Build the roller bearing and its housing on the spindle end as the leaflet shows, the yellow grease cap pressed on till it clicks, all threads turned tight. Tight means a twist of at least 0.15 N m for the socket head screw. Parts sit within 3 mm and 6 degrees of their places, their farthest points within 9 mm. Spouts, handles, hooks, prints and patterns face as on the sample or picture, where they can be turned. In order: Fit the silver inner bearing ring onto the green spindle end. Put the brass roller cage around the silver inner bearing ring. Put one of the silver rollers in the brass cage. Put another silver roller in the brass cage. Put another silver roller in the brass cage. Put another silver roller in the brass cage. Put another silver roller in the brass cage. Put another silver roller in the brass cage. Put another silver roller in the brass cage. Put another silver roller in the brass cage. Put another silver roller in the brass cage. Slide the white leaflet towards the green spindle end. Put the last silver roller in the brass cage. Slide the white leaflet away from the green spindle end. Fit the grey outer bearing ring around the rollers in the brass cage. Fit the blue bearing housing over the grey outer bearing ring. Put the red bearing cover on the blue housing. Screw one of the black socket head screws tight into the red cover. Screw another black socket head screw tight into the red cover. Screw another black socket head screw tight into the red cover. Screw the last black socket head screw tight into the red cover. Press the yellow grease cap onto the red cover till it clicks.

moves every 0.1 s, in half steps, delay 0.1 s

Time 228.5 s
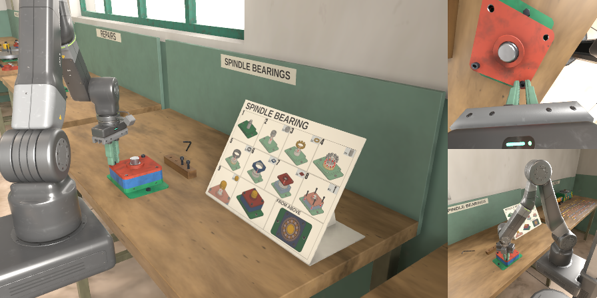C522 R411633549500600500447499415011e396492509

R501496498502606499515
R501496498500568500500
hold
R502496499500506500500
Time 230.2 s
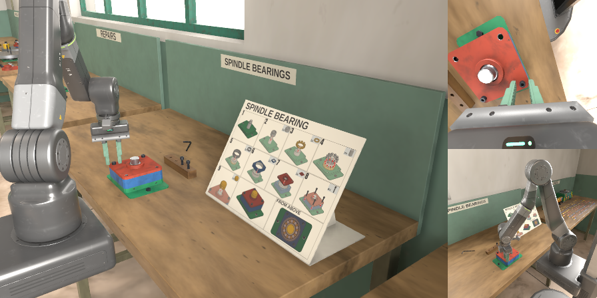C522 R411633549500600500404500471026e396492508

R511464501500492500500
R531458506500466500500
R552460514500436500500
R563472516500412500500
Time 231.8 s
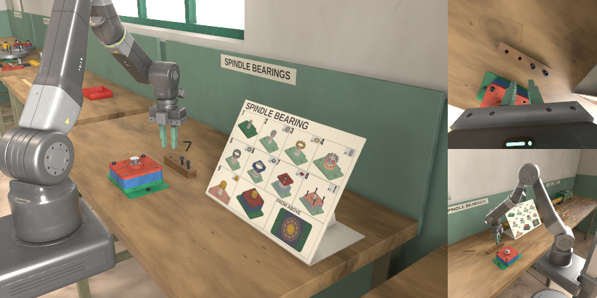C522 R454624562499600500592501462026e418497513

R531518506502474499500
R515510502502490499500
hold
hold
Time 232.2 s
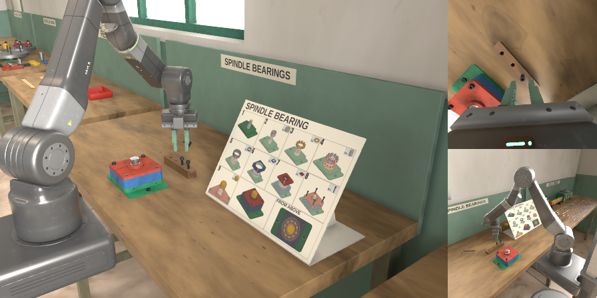C522 R463629564499600500600501499026e423501517

hold
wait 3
R497498497
hold
hold
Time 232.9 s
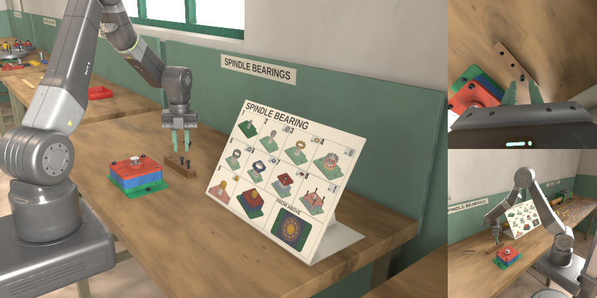C522 R463628564499600500600501499026e423501517

R499498498
R499500498
R499514498499502498500
R499530496
R499532496
R501526498500500500474
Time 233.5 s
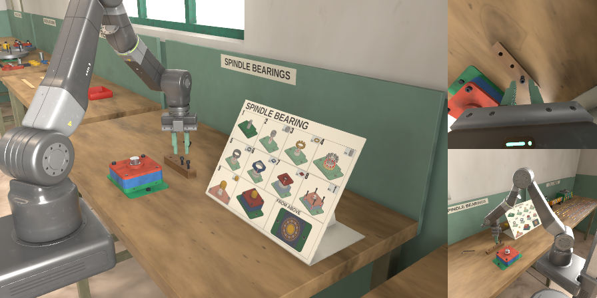C522 R463632565500600500600500498026e424503519

R499512496
R499502496
hold
hold
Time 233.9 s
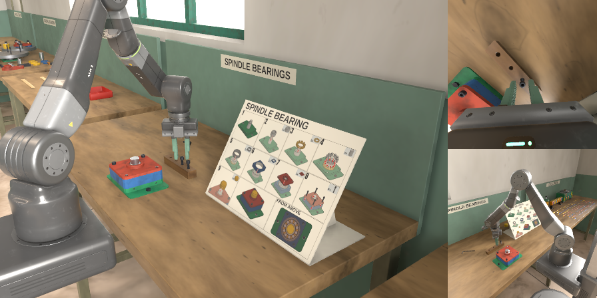C522 R463636564500600500600500498017e425505521

hold
R499498496
R499484498
R498468499
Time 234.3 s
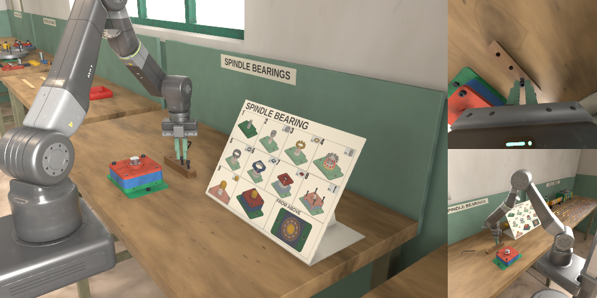C522 R463635564500600500600500498010e425505521

R496452495500496500500
R493446490500488500500
R486456481500460500500
R480470474500430500500
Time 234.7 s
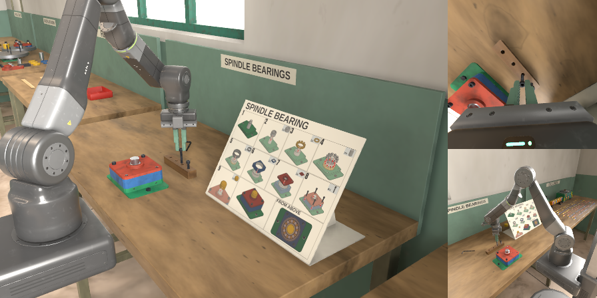C522 R463628564500600500600500501010e422500515

R477480471500410500500
R477484469500400500500
R477484471500396500500
R477486471500394500500
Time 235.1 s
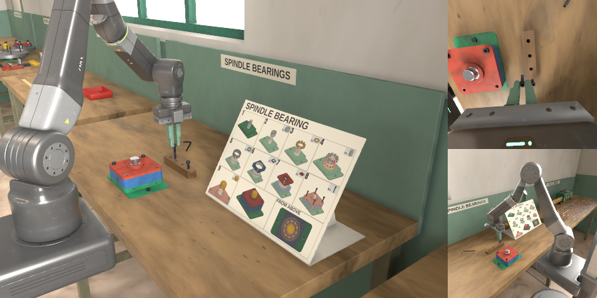C522 R458621558500600500578500562010e418495508

R477488469500394500500
R477490469501396502500
R477492471501396502500
R477494471500396500500
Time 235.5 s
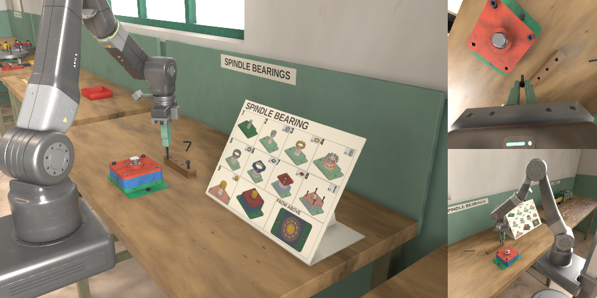C522 R453619552500600500509500600010e415491503

R478494473500404500500
R480496474500416500500
R481500476500440500500
R484504480500464500500
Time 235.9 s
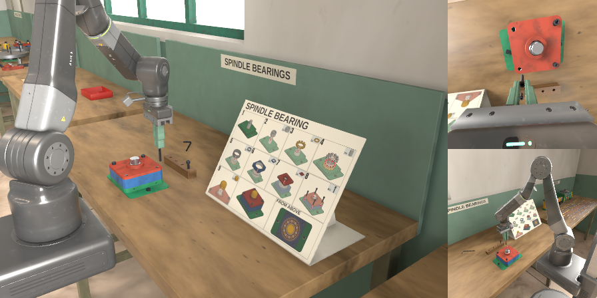C522 R448618546500600500441500581010e412489498

R490502488500484500500
R496500495
hold
R501500498500500500500
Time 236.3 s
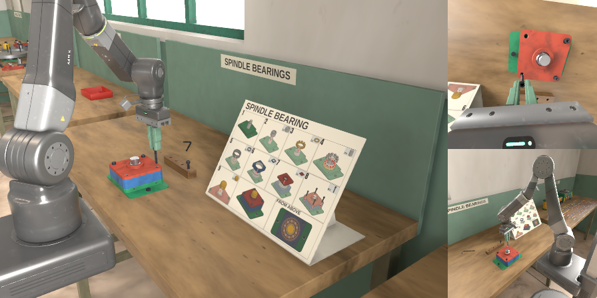C522 R446619543500600500428500569010e411488497

hold
R499500498
R499508496
R501518496
R501524498502498499500
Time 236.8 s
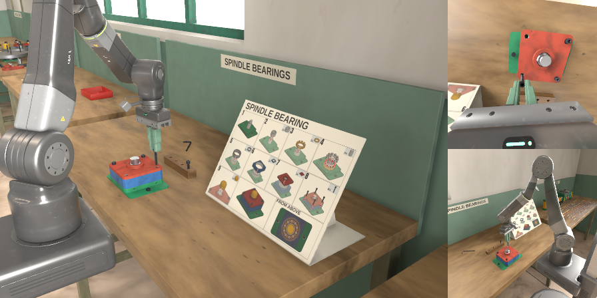C522 R446620543500600500428500569010e411489497

R499528498
R499536498500500500500
R499542498
R499534498
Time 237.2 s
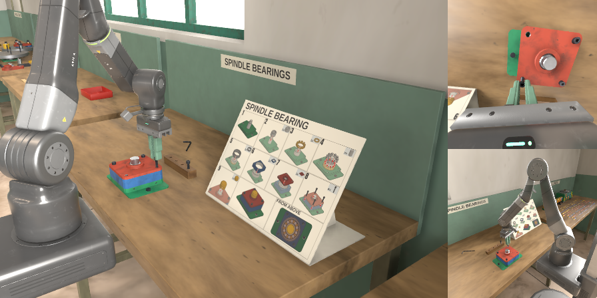C522 R446628543500600500428500569010e413491503

R499520498
R499508498
hold
hold
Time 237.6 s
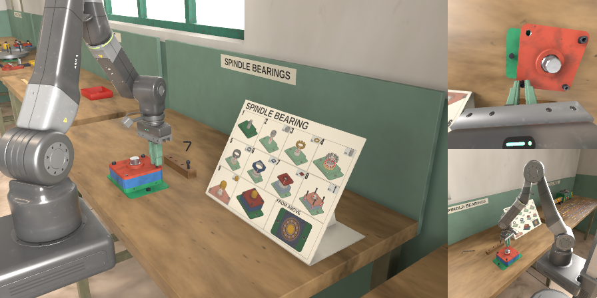C522 R446631543500600500428500569010e415493507

R501504498500548500500
R501504498500596500500
R501504498500612500500
R501504498500614500500
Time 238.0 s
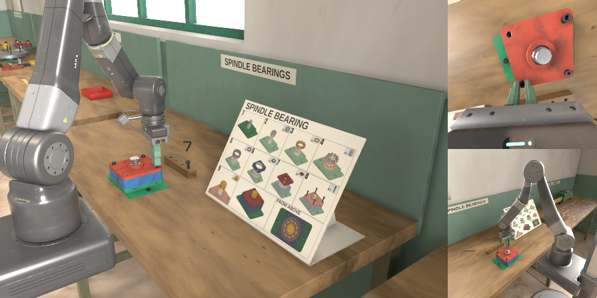C522 R446631543500600500466500594010e415493507

R501504498499614498500
R501504498499614498500
R501504498500614500500
R501504498500614500500
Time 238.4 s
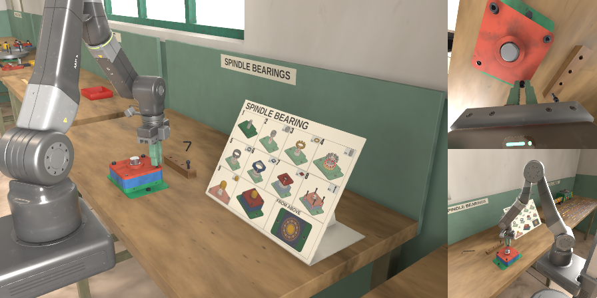C522 R446631543500600500549500587010e415493507

R501504498500614500500
R501504496500614500500
R501504496500616500500
R501504496500616500500
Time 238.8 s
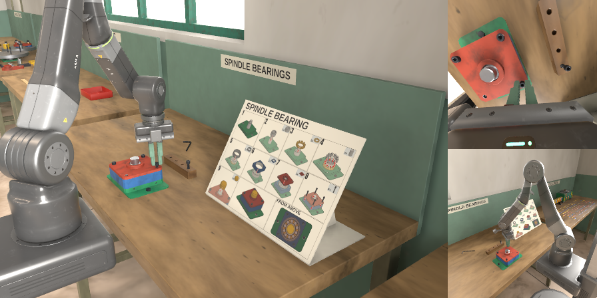C522 R446631543500600500596500530010e415493507

R501504496500614500500
R501504496500614500500
R499504496500614500500
R499504496500614500500
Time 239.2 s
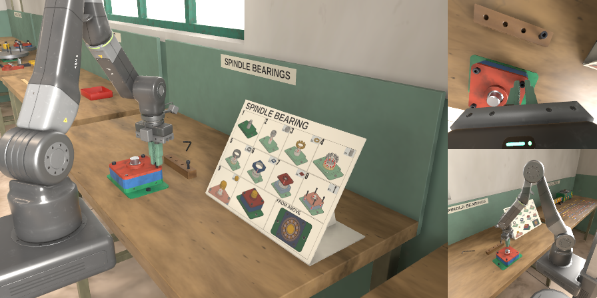C522 R446631543500600500578500437010e415493507

R499504496500614500500
R499504496500614500500
R499504496500614500500
R499504498500616500500
